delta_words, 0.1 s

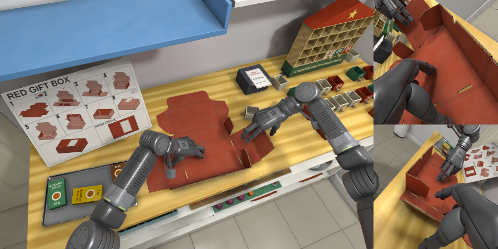R 285 713 435, -11 99 -3, -95 -12 -28, 96, tips 15 -12 123, 23 102 126, 6 106 125, -10 41 65, -22 39 60. L 16 780 367, 0 100 7, -94 2 -34, 96, tips 15 12 122, 23 -106 124, 6 -107 125, -10 -40 66, -22 -39 60. Base. Camera 795, 1 83 56, 100 -2 0

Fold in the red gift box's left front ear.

R up 1 away 1 tipaway 0t500501500i500503499m500500500r500500500l501500499 L left 4 down 14 near 2 tipnear 1 tipleft 1 close 9t500493502i500503500m499507502r500500500l501501500 B500500500
